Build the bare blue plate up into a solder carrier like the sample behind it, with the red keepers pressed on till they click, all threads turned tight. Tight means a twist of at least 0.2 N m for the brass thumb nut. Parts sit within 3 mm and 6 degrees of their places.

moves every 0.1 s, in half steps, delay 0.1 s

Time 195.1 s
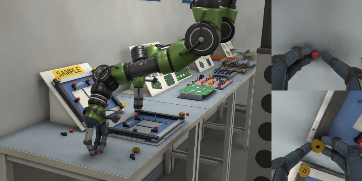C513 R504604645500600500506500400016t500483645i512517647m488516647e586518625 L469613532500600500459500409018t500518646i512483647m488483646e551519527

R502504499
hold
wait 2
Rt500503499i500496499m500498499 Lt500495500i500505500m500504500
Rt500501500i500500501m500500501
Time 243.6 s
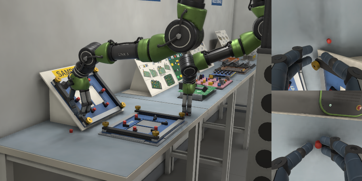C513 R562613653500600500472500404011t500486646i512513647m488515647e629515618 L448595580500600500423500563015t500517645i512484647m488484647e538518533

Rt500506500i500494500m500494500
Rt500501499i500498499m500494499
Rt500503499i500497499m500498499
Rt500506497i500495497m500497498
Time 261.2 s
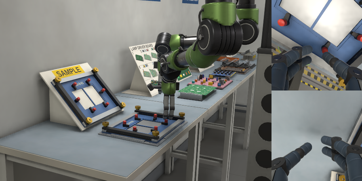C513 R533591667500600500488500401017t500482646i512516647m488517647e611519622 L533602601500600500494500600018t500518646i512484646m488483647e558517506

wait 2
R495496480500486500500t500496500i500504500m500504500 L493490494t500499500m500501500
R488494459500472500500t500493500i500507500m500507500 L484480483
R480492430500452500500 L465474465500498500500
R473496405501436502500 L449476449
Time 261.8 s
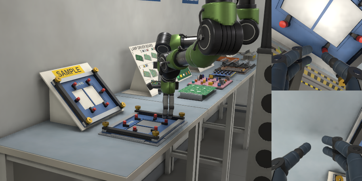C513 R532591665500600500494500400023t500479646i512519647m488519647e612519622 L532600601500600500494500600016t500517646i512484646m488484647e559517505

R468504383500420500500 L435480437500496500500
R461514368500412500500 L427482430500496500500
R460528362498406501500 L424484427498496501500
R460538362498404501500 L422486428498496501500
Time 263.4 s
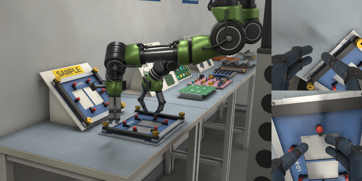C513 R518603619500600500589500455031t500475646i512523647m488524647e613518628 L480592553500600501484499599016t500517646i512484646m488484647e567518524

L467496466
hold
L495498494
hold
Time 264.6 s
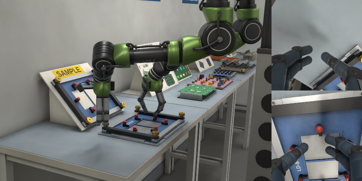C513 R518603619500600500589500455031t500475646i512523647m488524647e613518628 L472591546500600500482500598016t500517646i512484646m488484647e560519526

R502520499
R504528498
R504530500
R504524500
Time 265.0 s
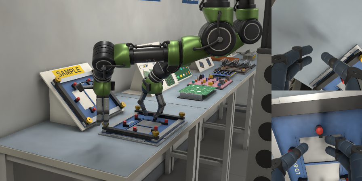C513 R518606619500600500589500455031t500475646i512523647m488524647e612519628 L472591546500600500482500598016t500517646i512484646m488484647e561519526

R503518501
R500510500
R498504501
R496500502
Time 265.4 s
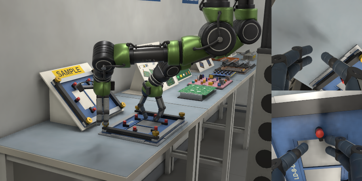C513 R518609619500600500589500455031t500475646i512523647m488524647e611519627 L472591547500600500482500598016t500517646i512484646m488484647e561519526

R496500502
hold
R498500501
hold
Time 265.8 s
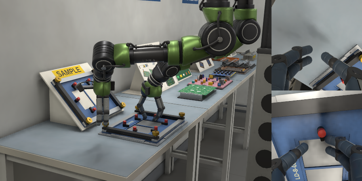C513 R517610619500600500589500455031t500475646i512523647m488524647e610519627 L472591547500600500482500598016t500517646i512484646m488484647e561519526

hold
R504498500
R506496499
R506486499
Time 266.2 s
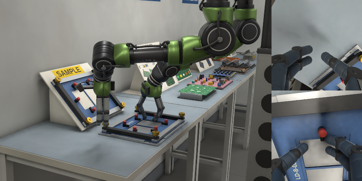C513 R517610619500600500589500455031t500475646i512523647m488524647e610519627 L472591547500600500482500598016t500517646i512484646m488484647e561519526

R505476498
R505462498
R507456497
R505464498
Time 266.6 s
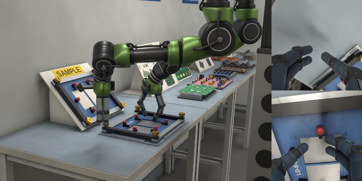C513 R518605619500600500589500455031t500475646i512523647m488524647e612519627 L472591547500600500482500598016t500517646i512484646m488484647e561519526

hold
hold
hold
hold
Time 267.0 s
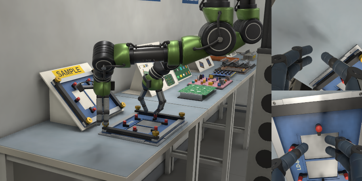C513 R518602619500600500589500455031t500475646i512523647m488524647e614518628 L472591546500600500482500598016t500517646i512484646m488484647e561519526

R499490507500498500500 L502502514500492500500t500504500i500496500m500496500
R494482516 L503506531500484500500t500508500i500492500m500492500
R481480537501496502500 L505510555500474500500
R470482555501492502500 L504512573500466500500
R458488578500490500500 L502516589500460500500
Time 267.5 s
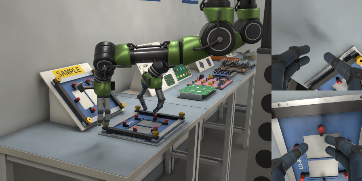C513 R517600621500600500590500456031t500475646i512523647m488524647e614518627 L473592551500600500475500597028t500523646i512478646m488478647e561519525

R453490591502490499500 L503518599500454500500
R452494594502490499500 L503520604500452500500
R453494587503490501500 L503518606501450502500
R462496572501490502500 L504514597501454502500
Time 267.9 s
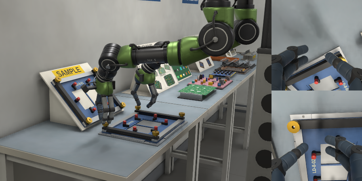C513 R510599634500600500592500461031t500475646i512523647m488524647e608519625 L473595565501600499452501588032t500525646i512476646m488476647e560519523

R470496555501492502500 L504512583503458503500
R484496533 L503508565503466503500
L503504545503474501500
R500498504 L502502525
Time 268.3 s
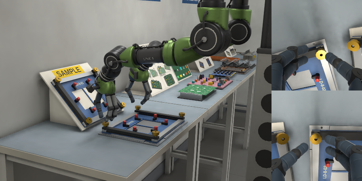C513 R504598644500600500594500466031t500475646i512523647m488524647e603519625 L473598580500600499433501574032t500525646i512476646m488476647e556519524

L503500512
hold
hold
L500498500500498500500
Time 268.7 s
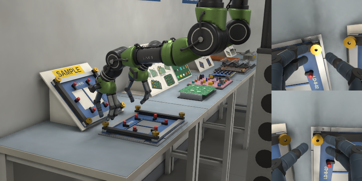C513 R504598645500600500594500466031t500475646i512523647m488524647e602519625 L473598583500600500428500569032t500525646i512476646m488476647e555519524

hold
hold
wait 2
R502506499500498500500 L502506499
R502514499 L502512499501498502500
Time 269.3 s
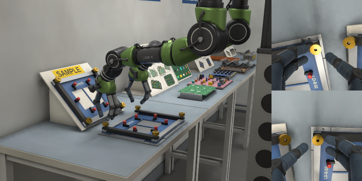C513 R504598645500600500594500466031t500475646i512523647m488524647e602519625 L473598583500600500427500569032t500525646i512476646m488476647e554519525

R502522499500496500500 L502522499
R502526499500496500500 L502526499500496500500
R502526499500496500500 L501526497500496500500
R502522499500496500500 L501524497
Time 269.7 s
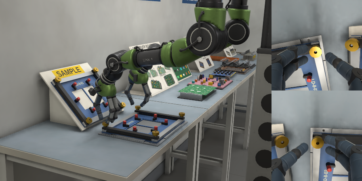C513 R504602645500600500595500468031t500475646i512523647m488524647e601519625 L473602583500600500426500568032t500525646i512476646m488476647e554519525

R502518499 L503518497
R502514499 L502514499500498500500
R504508498501498502500
hold
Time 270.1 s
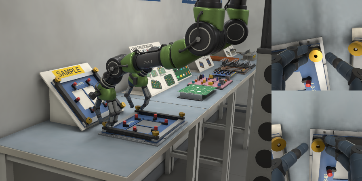C513 R504605645500600500595500469031t500475646i512523647m488524647e600519625 L473605583500600500425500567032t500525646i512476646m488476647e553519525

L502500499
hold
hold
R500500500500502500500t500505500i500494500m500494500 Lt500495500i500505500m500506500
L502498499501504502500
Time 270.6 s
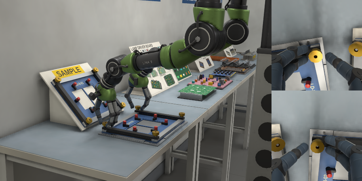C513 R504605645500600500595500470031t500475646i512523647m488523647e601519625 L473605583500600500425500566031t500525646i512476646m488476647e553519526

R500498500500506500500t500505500i500494500m500494500 L502498499501506502500t500495500m500506500
R502498499500512500500t500506500i500494500m500494500 L502498499501512502500t500495500i500505500m500506499
R502498499500524500500t500505500i500499500m500494500 L502500499500524500500t500495500i500505500m500506499
R502498499500538500500t500501499i500498499m500499499 L502500499500538500500t500499500m500501499
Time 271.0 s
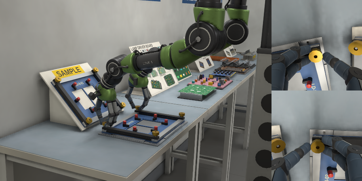C513 R504605645500600500594500466019t500481646i512518647m488517647e600519625 L473605583499600500428500570020t500519646i512482647m488483647e553519525

R502500499499564498500t500506498i500494498m500495498 L502500499499564498500t500496498i500502499m500503499
R502500499500586500500t500512495i500490496m500491496 L502500499500586500500t500490496i500506498m500507498
R503498501500606500500i500491497 L500498500500606500500t500485493i500510496m500510496
R502498499501626502500t500513495i500491497 L503498501503626501500t500484493i500510496m500510496
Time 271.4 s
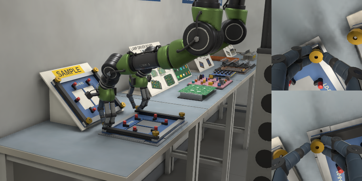C513 R504605645501600500576499435017t500482646i512516646m488515646e598519625 L473605583500600499457501590016t500518645i512483646m488485646e551519527

R502498499501642502500t500513495m500492497 L503496501503642501500t500485494
R500498500503652501500t500514495i500490497m500491497 L500496500502652499500m500510497
R500498500502656499500t500515494i500489496m500490496 L500496500502656499500
R500498500502658499500 L500496500501658497500
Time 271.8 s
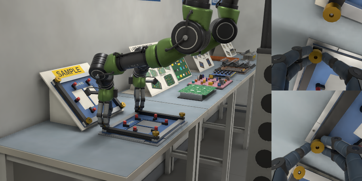C513 R504605645499600499508499400016t500482645i512516647m488515646e588518626 L473606583499600499533501594015t500516644i512484646m488485646e542519531

R500498500501658497500i500488496 L500496500501658497500
R500498500499658498500 L500496500499658498500
R500496500499658498500 L500496500499658498500
R499496498499658498500 L500496500497658499500
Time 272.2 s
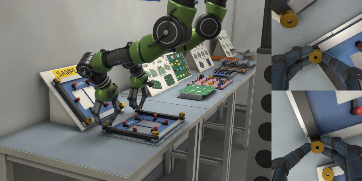C513 R504606645499600500428499431016t500482645i512516647m488515646e573515627 L473606583499600501594501534015t500516644i512484646m488485646e529516538

R499498498497658499500 L500496500497658499500
R499498498497658499500 L498496501497658499500
R499496498497658499500 L498496501497658499500
R497496499497658499500 L499496503496658502500
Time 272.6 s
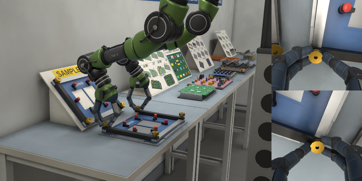C513 R505606645499600501401499511016t500482645i512516647m488515646e564511631 L473606582500600502586501450015t500517645i512484646m488485646e523513545

R497498499496658502500 L499496503496658502500
R497498499496658502500 L499496503497658503500
R497498499497658503500 L499496503497660503500
R497498499497658503500 L499496503497660503500
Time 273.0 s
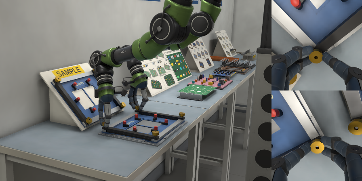C513 R504606645501600502445499583016t500482645i512516647m488515646e568513635 L473606582501600502517501401015t500517645i512485646m488486646e528514547

R498498501497660503500 L499496503497660503500
R498498501497660503500 L501498502499660503500
R498498501497660503500 L501498502500660504500
R498498501499658503500 L502498504500660504500
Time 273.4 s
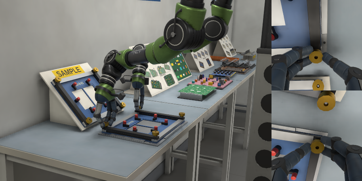C513 R504606645501600501530499596016t500482645i512516647m488515646e582517633 L473606582502600501435502424015t500517645i512485645m488486646e539517540

R499498503500654504500 L502496504501654506500
R499496503500640504500 L502496504501640506500
R501498502500624504500 L503496501502626505500
R501498502500608504500 L501496502502610505500
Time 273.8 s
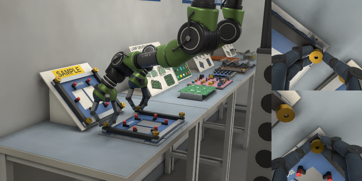C513 R504606645502600500591498542016t500482645i512516647m488515646e595519627 L473606583502600500400502498015t500517645i512485645m488486646e548519530

R501498502502588504500 L501496502502590505500
R500496500502566504500 L501496502502566505500
R500496500502540504500 L501496502502540504500
hold
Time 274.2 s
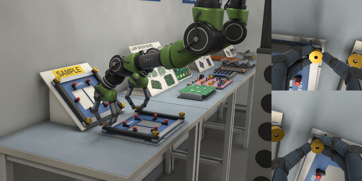C513 R504606645501600500600499495016t500482645i512516647m488515646e600519625 L473606583500600500411500545015t500517645i512485646m488486646e552519526

Rt500513495i500490496m500493498
hold
hold
R501498502500498500500t500511496i500491497m500493498 Lt500488496i500508498m500509497
R503498501500494500500t500504499i500496499m500497499 L503496501500494500500t500495499i500503499m500504499
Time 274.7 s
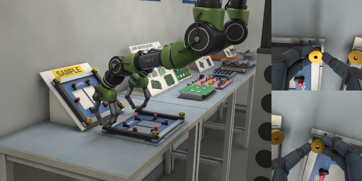C513 R504606645500600500599500490016t500483645i512517647m488515646e600519625 L473606583500600500413500549015t500517645i512484646m488485646e553519526

R503496501500480500500t500499500i500501500m500501500 L502496499500480500500t500501500i500499500m500499500
R503496501500462500500t500498500i500502500m500502500 L502496499500460500500t500502500i500498500m500498500
R503496501500434500500t500497500i500503500m500503500 L504496498500434500500t500503500i500497500m500497500
R504496498500412500500t500496500i500504500m500504500 L502494499500412500500t500503500i500496500m500496500
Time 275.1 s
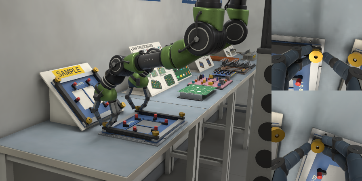C513 R504605645500600500600500499019t500481645i512518647m488517647e600519625 L473605583500600500409500541019t500519645i512482646m488484647e553519526

R502496499500392500500t500494500i500505500m500506500 L502496499500392500500t500505500i500495500m500493500
R501496497499372503500t500495500 L499496498499374503500t500505499
R499496498499358503500t500498500 L499496498499358503500t500504500
R499496498498348501500m500502500 L497496499499348503500t500501500
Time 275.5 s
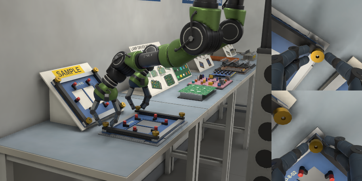C513 R505605645501600501586498552030t500475645i512523647m488522647e596519627 L473605583501600500401501488029t500524645i512478646m488478647e549519529

R499496498498344501500 L498496501499342503500i500499500
R500498500497342499500 L500498500498342501500
R502498499497342499500 L502498499497342499500
R504498498499342498500 L503496497498342496500
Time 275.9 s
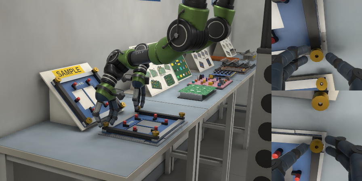C513 R504605645499600501517499599032t500475645i512524647m488524647e583517632 L473605583499600501445501417032t500525645i512476646m488476647e539518539

R504496498501342497500 L503496497498342496500
R504496498501342497500 L503496497500342496500
R504496498502342495500 L504498498500342496500
R504498498502342495500 L504498498501342497500
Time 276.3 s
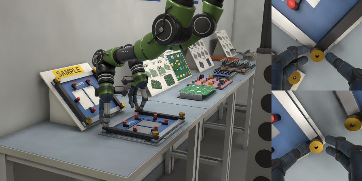C513 R504605645498600500435498576032t500475645i512524647m488524647e569513635 L473605583498600501529501404032t500525645i512476646m488476647e528514547

R504498498503342497500 L504498500501342497500
R504496500503342497500 L504496500501342497500
R504496500504342498500 L504496500503342497500
R504498500504342498500 L504496500503342497500
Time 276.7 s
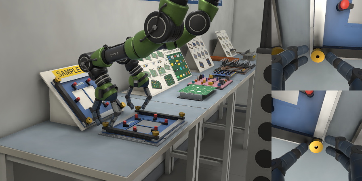C513 R504605645499600499400499498032t500475645i512524647m488524647e564512631 L473605583498600500592502462032t500525645i512476646m488476647e523513546

R503498501502340499500 L504498500504342498500
R503498501502340499500 L504498500504342498500
R503498501503340501500 L503498501504340498500
R503498501503342503500 L503498501504340500500
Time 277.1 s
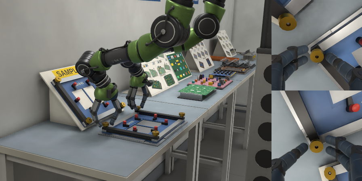C513 R504605645500600498439499421032t500475645i512524647m488524647e573515627 L473605583499600499588501547032t500525645i512476646m488476647e529516538

R503498501503342503500 L503498501503340501500
R503498501503342503500 L503498501503342501500
R501498502503346503500 L501496502503346503500
R501498502502360505500 L501498502503360503500
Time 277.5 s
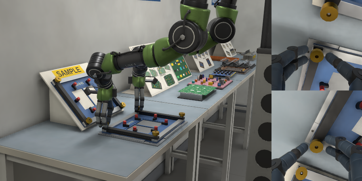C513 R504605645502600498522498402032t500475645i512524647m488524647e588518626 L473605583501600498519502598032t500525645i512476646m488476647e542519531

R498498501501374506500 L499498503504374505500
R498498501501390506500 L498500501502392505500
R496498502501410506500 L499500503502412505500
R497500503502434505500 L499498503502434504500
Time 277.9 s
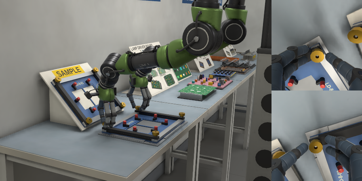C513 R505605645502600499582498443032t500475645i512524647m488524647e598519625 L473605582501600499448502585032t500525645i512476646m488476647e551519527

R496498502502462504500 L499498503503460503500
R500500500
hold
hold
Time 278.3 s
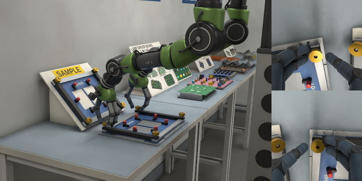C513 R504605645500600500595500469032t500475645i512524647m488524647e600519625 L473605583500600500426500567032t500525645i512476646m488476647e553519525

R502498499
Rt500502500i500496500m500497500 Lt500498500i500502500m500503499
Rt500505500i500494500m500495500 Lt500496500i500504500m500506499
R502500499500502500500m500495500 L502500499498502501500t500496500m500505500
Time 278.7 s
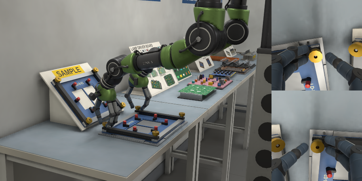C513 R504605645500600500595500469029t500476645i512522647m488523647e600519625 L473605583500600501425499566030t500524645i512477646m488477646e553519525

R502500499500506500500t500505500i500494500m500494500 L502500499498506501500t500496500i500504500m500504500
R502498499500510500500t500505500i500494500m500494500 L502498499500512500500t500496500i500504500m500504500
R502498499500520500500t500505500i500494500m500494500 L502498499499522498500t500496500i500504500m500505500
R502498499500534500500t500502499i500498499m500498499 L502498499499534498500t500496500i500504500m500499500
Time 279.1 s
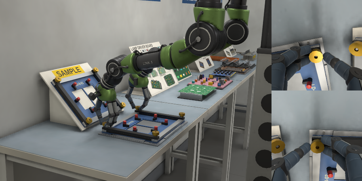C513 R504605645500600500594500466019t500481646i512516647m488517647e600519625 L473605583500600500428500569020t500519645i512482646m488482646e553519525

R504500498499558498500t500507497i500494497m500494497 L502500499499558498500t500501500i500504500m500499500
R502500499500582500500t500513495i500491496m500490496 L502500499500582500500t500501500i500504500
R502498499500602500500t500516494i500490496m500489496 L502500499502602499500t500496499i500501500m500503500
R502498499501622502500t500515494 L503498501503622501500t500489496i500504498m500507498
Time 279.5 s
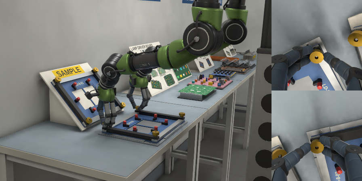C513 R504605645501600499578499437015t500482645i512514646m488515646e599519625 L473606582501600499455501589020t500521646i512485647m488482647e551519527

R502498499503640501500t500515494i500490496 L503498501503640501500t500483493i500508496m500511496
R501498502502652499500m500490496 L501496502503650501500t500484494i500510496m500511496
R500498500502656499500 L500496500502656499500
R500496500502658499500 L500496500501658497500t500486495
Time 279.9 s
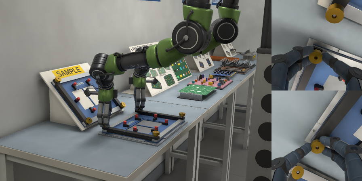C513 R504606645500600499512499401014t500483645i512514646m488515646e589519626 L473606583499600499529501596015t500517645i512486646m488484646e543519531

R500496500501658497500 L500496500499658498500
R503496501500658496500 L500496500499658498500
R503498501500658496500 L500496500499658498500
R503496501498658496500 L501496497499658498500
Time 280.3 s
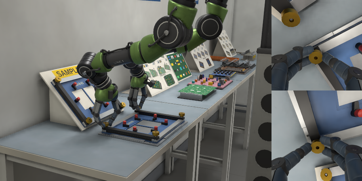C513 R504606645498600500431499427014t500483645i512514646m488515646e574515627 L473606583499600500592501538015t500517645i512486646m488484646e529516538

R503496501498658496500 L499496498497658499500
R503496501498658496500 L499496498496656500500
R503498501497658499500 L500496500496656500500
R502498499497658499500 L500496500496658500500
